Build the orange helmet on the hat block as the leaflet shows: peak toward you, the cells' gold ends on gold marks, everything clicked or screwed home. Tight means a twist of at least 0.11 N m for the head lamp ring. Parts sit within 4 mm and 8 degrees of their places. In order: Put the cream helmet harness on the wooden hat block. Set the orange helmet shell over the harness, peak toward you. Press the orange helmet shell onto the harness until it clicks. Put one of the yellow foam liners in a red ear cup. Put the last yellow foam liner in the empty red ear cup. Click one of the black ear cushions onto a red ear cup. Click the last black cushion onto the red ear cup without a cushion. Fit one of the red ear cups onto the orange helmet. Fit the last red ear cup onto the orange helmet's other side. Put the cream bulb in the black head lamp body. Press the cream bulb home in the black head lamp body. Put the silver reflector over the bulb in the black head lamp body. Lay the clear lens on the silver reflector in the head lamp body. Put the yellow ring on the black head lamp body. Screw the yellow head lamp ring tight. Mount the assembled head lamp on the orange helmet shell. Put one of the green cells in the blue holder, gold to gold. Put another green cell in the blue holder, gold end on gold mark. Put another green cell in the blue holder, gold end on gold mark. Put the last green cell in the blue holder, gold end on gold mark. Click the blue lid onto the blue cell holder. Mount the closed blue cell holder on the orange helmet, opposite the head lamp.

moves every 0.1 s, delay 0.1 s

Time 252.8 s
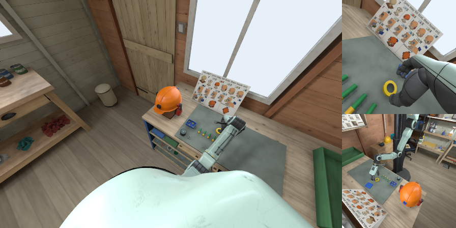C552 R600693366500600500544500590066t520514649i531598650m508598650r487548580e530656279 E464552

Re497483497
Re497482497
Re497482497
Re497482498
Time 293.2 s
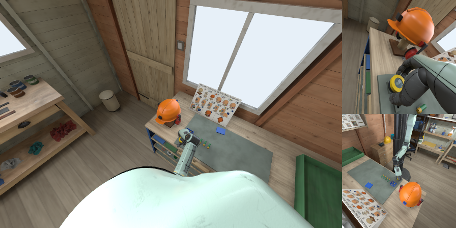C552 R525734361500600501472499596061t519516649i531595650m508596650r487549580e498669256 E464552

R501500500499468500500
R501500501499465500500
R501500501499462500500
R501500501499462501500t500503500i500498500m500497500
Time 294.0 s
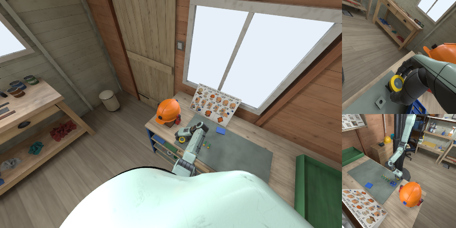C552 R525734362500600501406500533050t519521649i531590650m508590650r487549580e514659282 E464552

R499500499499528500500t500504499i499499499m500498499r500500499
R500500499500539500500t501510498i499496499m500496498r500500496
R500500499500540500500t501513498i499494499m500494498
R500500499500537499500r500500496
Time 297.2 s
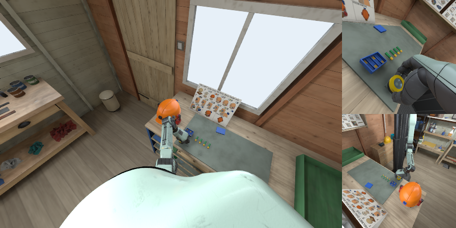C552 R525734362500600500591500458047t516522648i531589650m508589650r486551567e492660287 E464552

hold
hold
hold
Rt506509499i499495499m500497499
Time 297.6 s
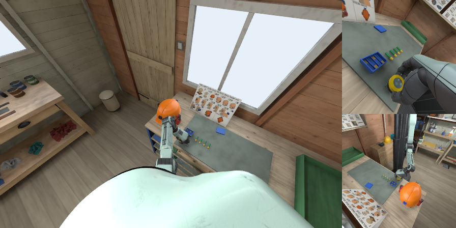C552 R525734362500600500591500458047t517523648i531590650m508588650r486551567e492660287 E464552

Rt502502500i500498500m500499500
R501499501t500499500i500501500m500501500
hold
Rt501500500i500501500m500501500
Rt501499500i500501500m500501500
Rt501497500i500503500m500504500
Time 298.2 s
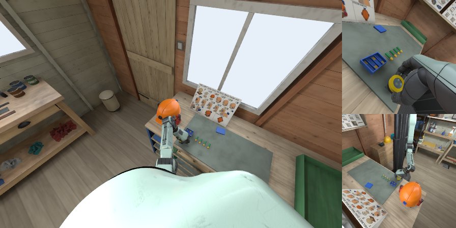C552 R525734362500600500591500458051t516521648i531591650m508590650r486551567e492660287 E464552

Rt502493500i500507500m500507500r500499504
Rt502494500m500507500r500499506
Rt502496500i499504500r500499506
Rr500499507
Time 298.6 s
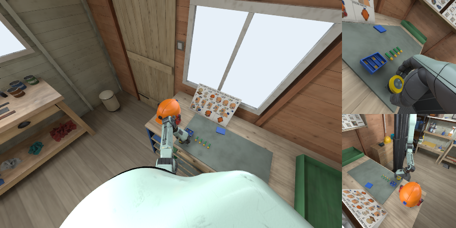C552 R525734362500600500591500458064t518515648i531597650m508597650r487550572e492660287 E464552

Rr500499506
Rr500499505
hold
hold
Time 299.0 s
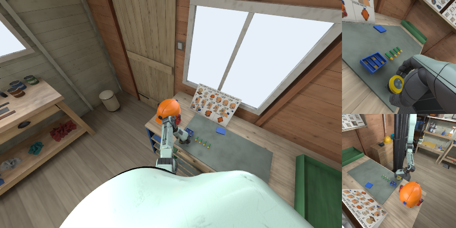C552 R525734362500600500591500458065t519514648i530598650m508598650r487549579e492660287 E464552

hold
R500498500500499500500
R500496500500496500500
R500495499500490500500
R499496499500484500500
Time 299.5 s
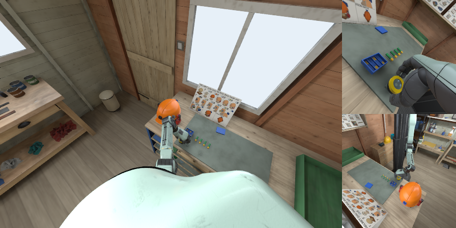C552 R525733362500600500593500462065t519514648i530598650m508598650r487549579e492660286 E464552

R500496500500478500500
R500497499500473500500
R500498499501471500500
R500499500501471500500
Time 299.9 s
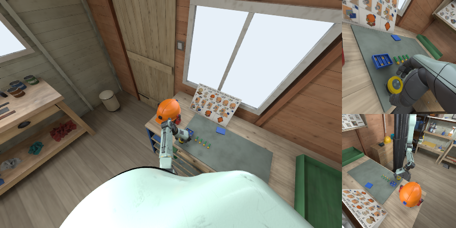C552 R525731362500600499600500498065t519514648i530598650m508598650r487549579e492665275 E464552

R500499500501471500500
R500498500501471500500
R501498499501471500500
R500499499501471500500
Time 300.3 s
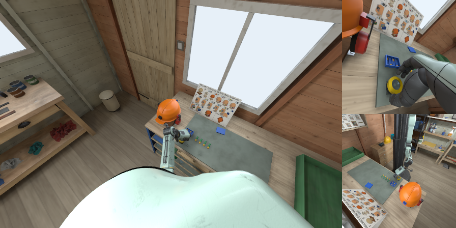C552 R524730362500600499591500542065t519514648i530598650m508598650r487549579e492668261 E464552

R500499500501472500500
R501498500501473501500
R501499500501473501500
R500499500501474500500
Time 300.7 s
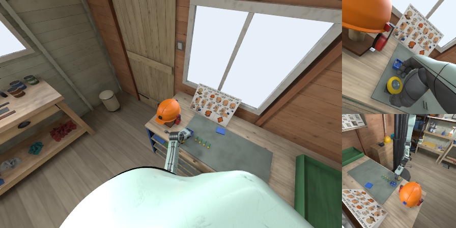C552 R525730362500600500564501576065t519514648i530598650m508598650r487549579e493670252 E464552

R500499499500476500500
R500498500500476500500
R500498500500476501500
R501499500500476501500
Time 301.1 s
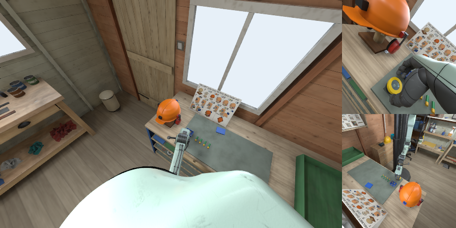C552 R524729362500600500531500595065t519514648i530598650m508598650r487549579e493670250 E464552

R501499500501475500500
R500498500501474500500
R500499499500473501500
R501499500499473501500
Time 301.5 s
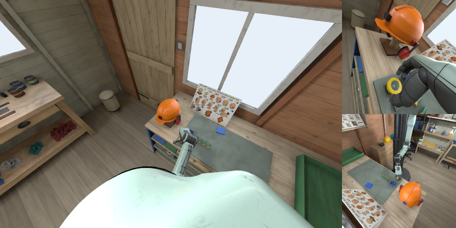C552 R524728362500600501492499600065t519514648i530598650m508598650r487549579e496669253 E464552

R501498500499472500500
R500498500500471500500
R500499500500471500500
R500500500499472500500
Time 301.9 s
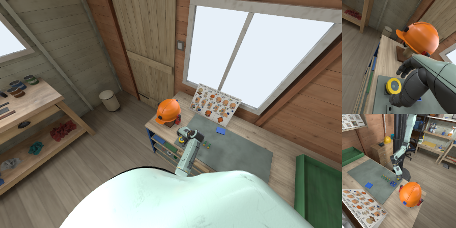C552 R525728362500600501450499587065t519514648i530598650m508598650r487549579e501668261 E464552

R500502500499477501500
R500504500499483501500
R500506499499489500500
R500505499499494500500
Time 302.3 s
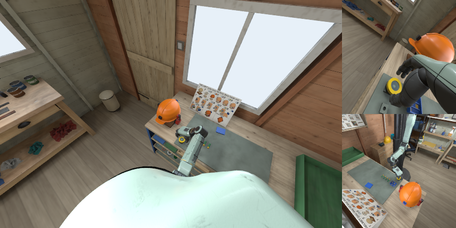C552 R525729362500600500425499566065t519514648i530598650m508598650r487549579e507665270 E464552

R500503500
R500501500
hold
hold
hold
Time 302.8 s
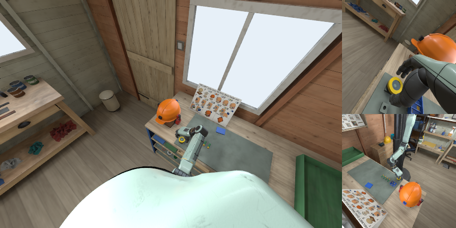C552 R525730362500600500423500564065t519514648i530598650m508598650r487549579e509664272 E464552

R500504500
R500508500500500499500
R500509501
R500507501
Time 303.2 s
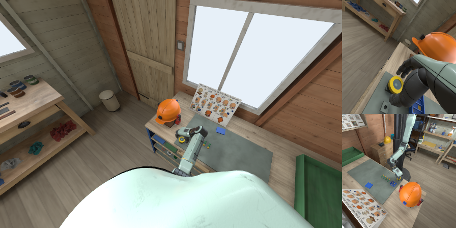C552 R525732362500600500423501564065t519514648i530598650m508598650r487549579e509664273 E464552

R500503500
hold
Rt501502501i500499500m500498500
R500501500t501506501i500495500m500495500
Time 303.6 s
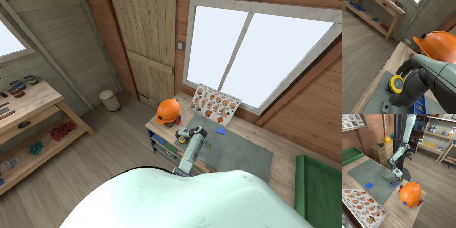C552 R525734362500600500423501564065t519514648i530598650m508598650r487549579e509664273 E464552

Rt501509500i500492500m500492500
Rt500511500i500489500m500490500
Rt500511500i500489500m500490500
Rt500504499i500498499m500499499
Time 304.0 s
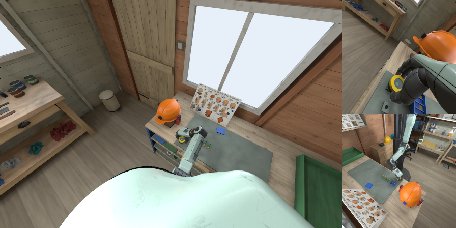C552 R525734362500600500423500564050t520522649i531590650m508590650r487549579e509664273 E464552

R500500500t501513498i499496499m500496498r500500497
Rt502522495i499492498m500492497
Ri499490498m500491497r500500496
Rt502523495i499487498m500487497r500500497
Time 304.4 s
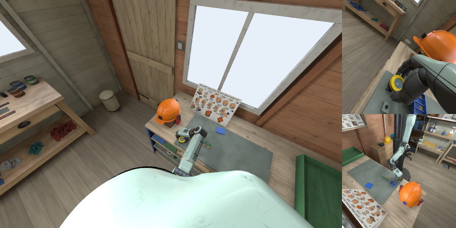C552 R525734362500600500423501564048t520523649i531590650m508590650r487549577e509664273 E464552

Rr500500497
Rr500500497
Rr500501497
hold
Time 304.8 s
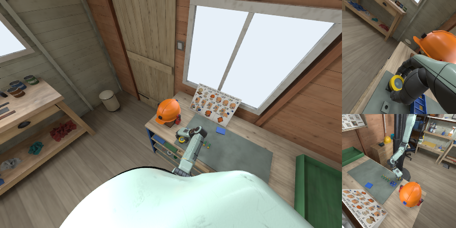C552 R525734362500600500423501564047t520523649i531589650m508589650r487549573e509664273 E464552

Rr500501497
R500499500
R500496500r500501497
R499491500501500500500
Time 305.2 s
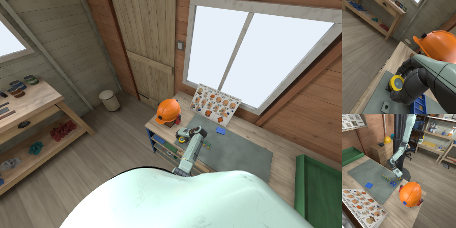C552 R525734362500600500423501564047t520523649i531589650m508589650r487550569e509664273 E464552

R498485500502500499500
R496479500503500497500
R490476500507500495500
R484474502511500492500
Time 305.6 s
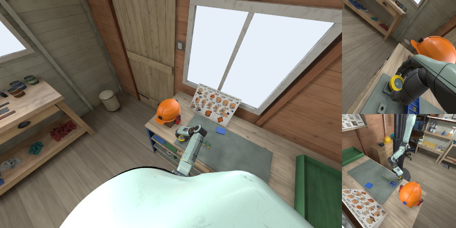C552 R523726362504600504423500564047t520523649i531589650m508589650r487551568e507665270 E464552

R477477503513500489500
R472480504516499487500
R469483504517499486500
R468485505518499487500
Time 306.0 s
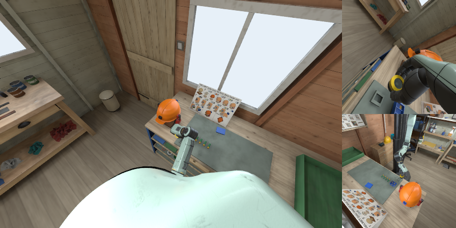C552 R514716365522594525423501563047t520523649i531589650m508589650r487551568e498669258 E464552

R467487507518499487500
R467488507518499486500
R468489507518499487500
R469490507518499488500
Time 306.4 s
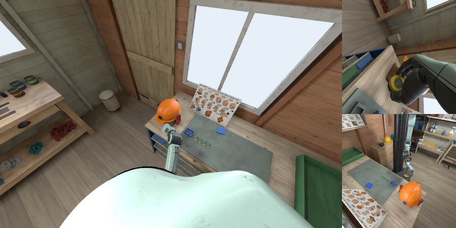C552 R500709369540578548422501563047t520523649i531589650m508589650r487551568e491670243 E464552

R470491508517499488500
R473493507515499489500
R476494507513499490500
R479495507512499492500
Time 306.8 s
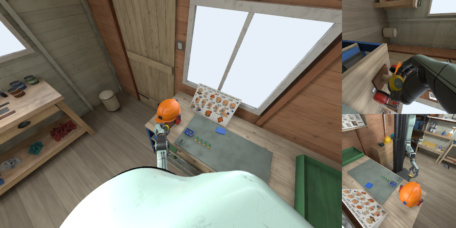C552 R488705373552556564422501563047t521523649i531589650m508589650r487551568e492670235 E464552

R482496506510499493500
R484496505509499493500
R486497505508499494500
R487497505507499495500
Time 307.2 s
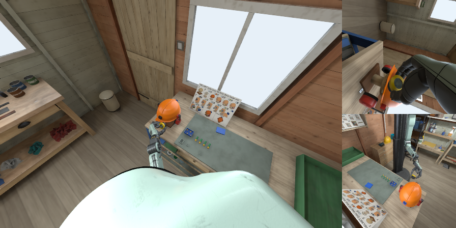C552 R481702377557539572422500562047t521523649i531589650m508589650r487551568e493670235 E464552

R489497505507499495500
R489498505507499495500
R489498505506500495500
R489497505506500496500
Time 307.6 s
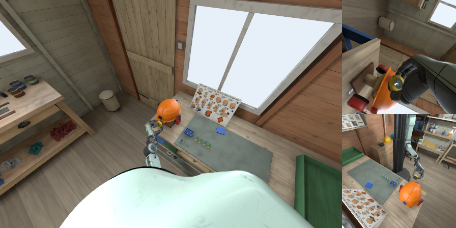C552 R476700379559527576421500561047t521523649i531589650m508589650r487551568e493670237 E464552

R490497505506499496500
R491497506506499495500
R491497507506500495500
R491497508507500495500
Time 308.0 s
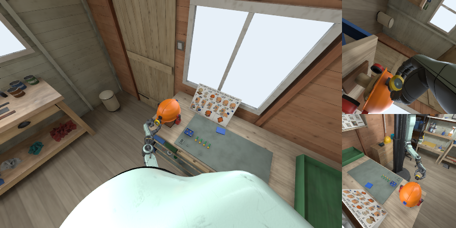C552 R471698382560516578421500561047t521523649i531589650m508589650r487551568e492670240 E464552

R493497510507499495500
R496498511506499495500
R499499511505500496500
R502499511504500497500
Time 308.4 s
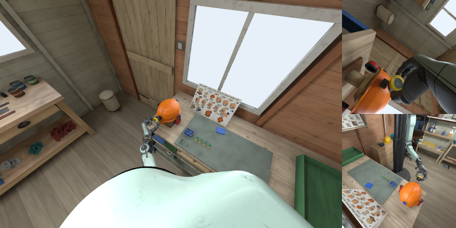C552 R469697387561504579421500561047t521523649i531589650m508589650r487551568e490670245 E464552

R504500509
R503499506501500499500
R502500502
R501500500
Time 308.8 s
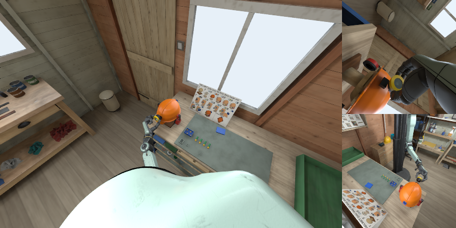C552 R470696390561500579421500561047t521523649i531589650m508589650r487551568e489670248 E464552

hold
hold
Rt500523495m500489497r500501499
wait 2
R502502502498500498500
